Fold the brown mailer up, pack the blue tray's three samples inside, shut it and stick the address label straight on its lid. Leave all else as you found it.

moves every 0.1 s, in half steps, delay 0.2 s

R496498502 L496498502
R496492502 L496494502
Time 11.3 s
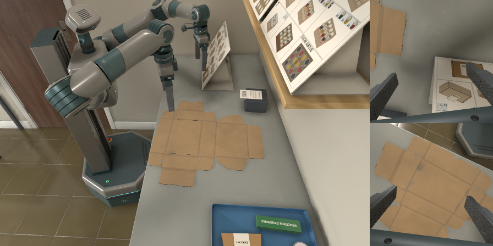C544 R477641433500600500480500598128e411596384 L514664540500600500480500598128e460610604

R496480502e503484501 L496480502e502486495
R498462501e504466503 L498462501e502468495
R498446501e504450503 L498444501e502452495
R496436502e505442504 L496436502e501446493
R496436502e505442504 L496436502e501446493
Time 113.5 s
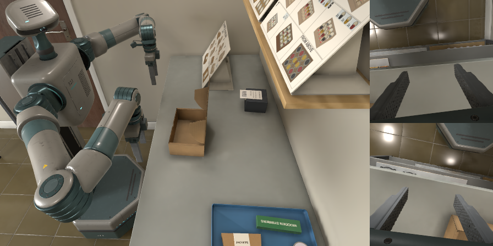C544 R448679400500600500501500600086e422622320 L449679530500600500501500600085e429629611

B504474521
B506461531
R498502491 B508450539
B510442545
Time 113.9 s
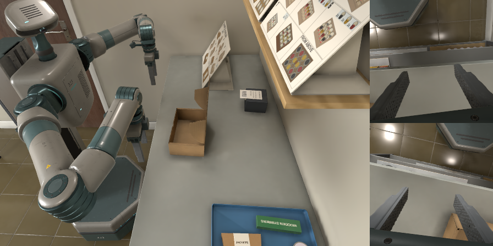C544 R451679398500600499497501600086e431622315 L447679528500600499497501600085e422629605

B511438549
B511437550
B511440549
B510446544
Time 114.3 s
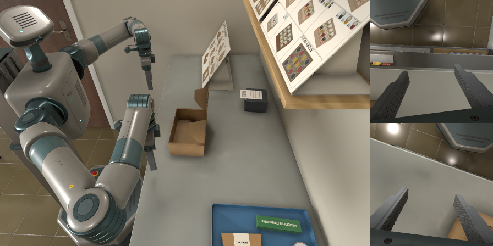C544 R464679387500600500484500599086e456622303 L443679516500600500484500599085e407629590

B508455536
B506466527
B503479517
L495500504500500500500
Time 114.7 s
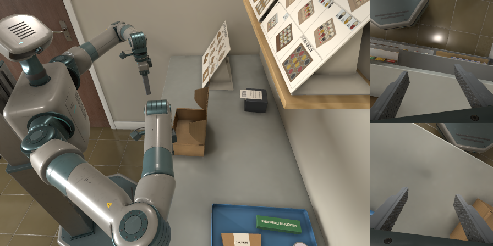C544 R477680380500600500472500596086e477622297 L440679505500600500472500596085e396629576

hold
hold
hold
hold
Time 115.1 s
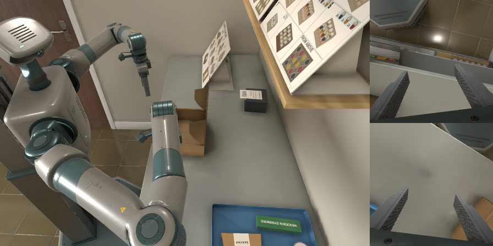C544 R478679380500600500470500595086e479622296 L439679505500600500470500595085e395629575

hold
hold
hold
R533502464500506500500
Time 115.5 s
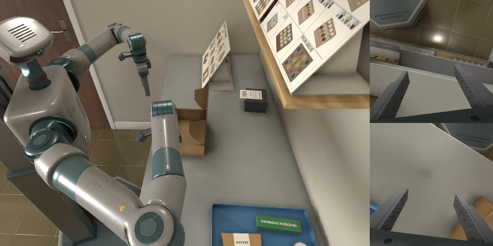C544 R479679380500600500470500595086e479622296 L440679504500600500470500595085e396629575

R570508429500512500497
R598512398500518500500
R605512388499518498500
R606512387499518498500e448512448
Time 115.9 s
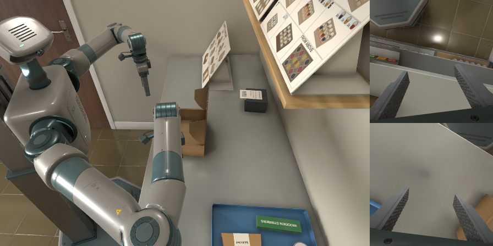C544 R488681372499600500475500597083e473624289 L440679505500600500470500595085e395629575

R607512389499518498500e457510460
R607512389499520498500e465504469
R607512389498520496497
R605516390498520496500
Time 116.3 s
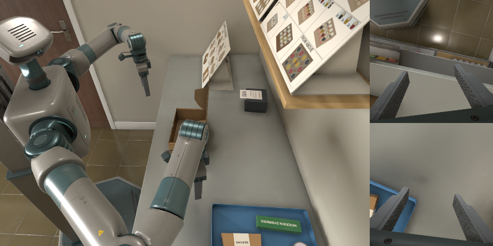C544 R505683356499600501485499599083e465626280 L440679504500600500470500595085e395629575

R602526393498518496500
R600542397498518496500
R594556404497518499500
R577556421497516499500
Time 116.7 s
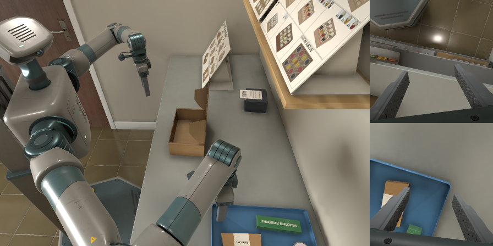C544 R523686338499600501496499600080e463628278 L440679504500600500470500595085e395629575

R556546443497512497500
R532526469
R513510486
hold
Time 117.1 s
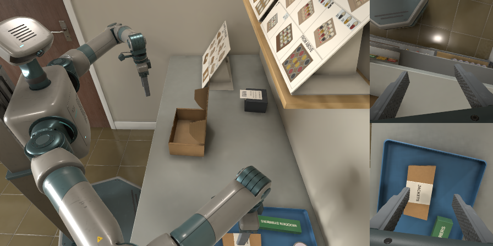C544 R537696325499600500505500600080e464631280 L440679504500600500470500595085e396629575

hold
hold
hold
hold
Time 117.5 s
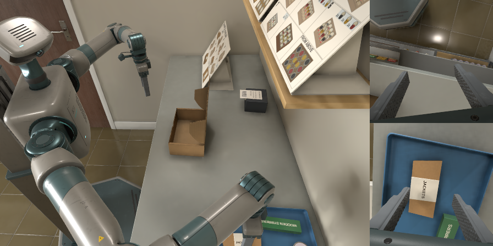C544 R537696324500600500505500600080e464631280 L440679504500600500470500595085e396629575

R499496503
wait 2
R498522486
R497544473500498500500
R497560473
R498556486
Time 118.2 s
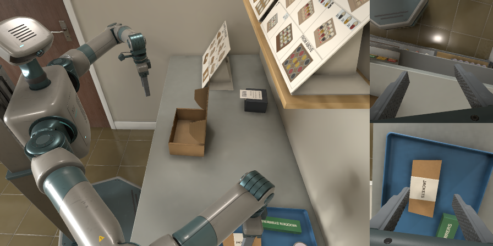C544 R538698323500600500505500600080e464632280 L440679504500600500470500595085e396629575

R498540496
R498524501500500500460
R498508501500500500460
R498502501500500500460
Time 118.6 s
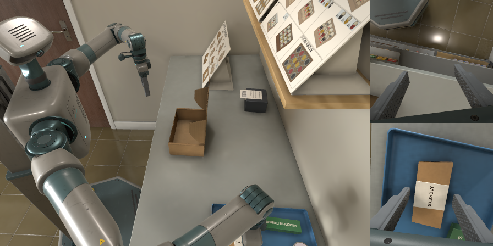C544 R538707320500600500504500600071e463634279 L440679504500600500470500595085e396629575

R498500501500500500490
R496492502500498500490
R492452508502494499490e499482498
R486408517502488499500e498468496
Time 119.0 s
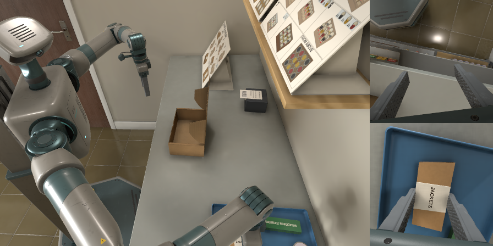C544 R538708321500600500504500600057e463634279 L440679504500600500470500595085e396629575

R468380537500476500500e497462497
R451384558500462500500e500466500
R434412580498450501500
R423440596501444502500
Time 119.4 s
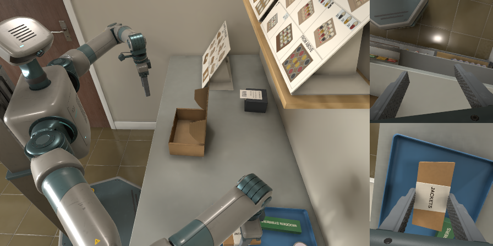C544 R532689327501600500488500599057e462629278 L440679504500600500470500595085e396629575

R412466609501442502500
R406482616501440502500
R401492620501440502500
R402496622501440502500e535494531
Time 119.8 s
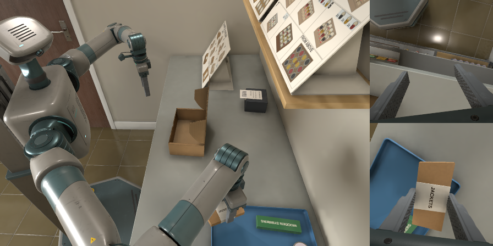C544 R517684345501600500456501590057e463627279 L440679504500600500470500595085e396629575

R402496622501440502500e542490538
R402496622501440502500
R402496622501440502500
R402496622501440502500
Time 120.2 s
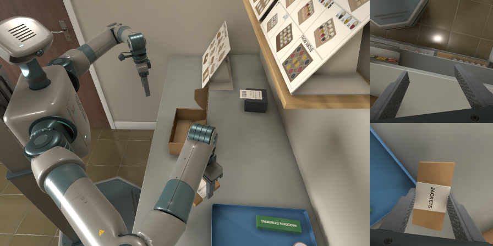C544 R501683365501600500428501569057e469626285 L440679504500600500470500595085e396629575

R402496622501440502500
R402496622501440502500e576490596
R404496621501440502500e577490611
R411496623502444504500e577490624
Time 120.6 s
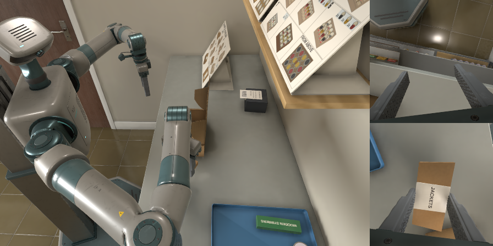C544 R486683382501600500410501544057e480625298 L440679504500600500470500595085e396629575

R435498628502454504500e573490636
R465498632501466502500
R501500636501480502500
R529498640
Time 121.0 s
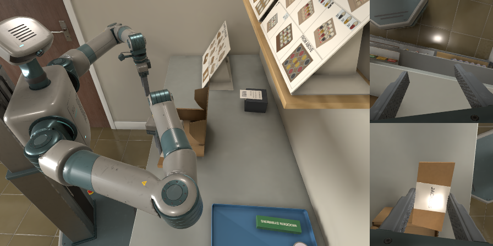C544 R474682403500600499401500516057e492622321 L440679504500600500470500595085e396629575

R546500639
R555502640
R561504637e519502627
R561506633
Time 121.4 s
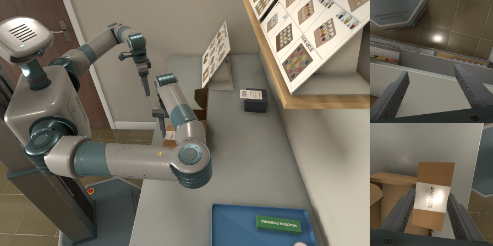C544 R481683430499600499401499512057e499623345 L440679505500600500470500595085e396629575

R553506610
R542504582
R524502546
hold
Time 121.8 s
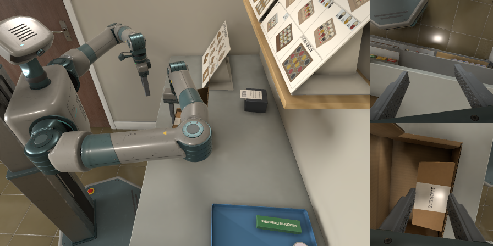C544 R489684449499600499401499512057e500623364 L440679505500600500470500595085e396628575

R503498503
hold
hold
hold
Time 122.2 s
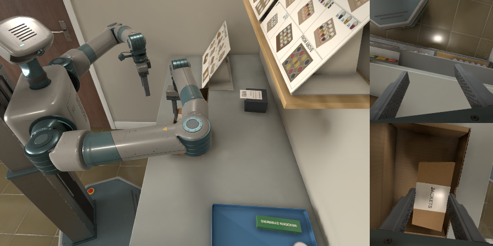C544 R490684450500600500401500512057e500623366 L439679505500600500470500595085e396628575

hold
hold
R498500494
hold
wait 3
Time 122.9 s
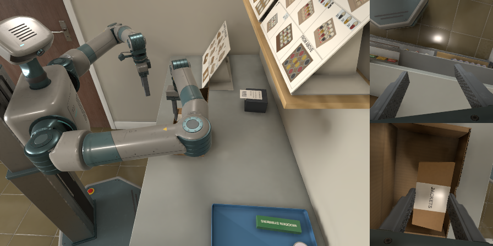C544 R490684450500600500401500512057e500623366 L439679505500600500470500595085e395628575

R504536505500502500500
R510574513
R510608513500504500500
R508612509
R503590503
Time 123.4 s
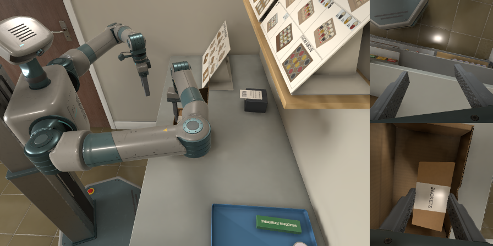C544 R491691451499600500401499513057e500629368 L439679505500600500470500595085e395629575

R500562500
R497534499
R497518497501500497513
R499506498
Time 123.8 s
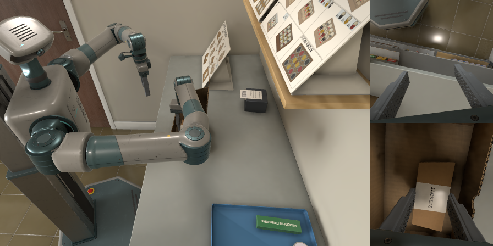C544 R492706453500600500401500514057e499637368 L440679505500600500470500595085e396628575

hold
R499500498500500500500
hold
hold
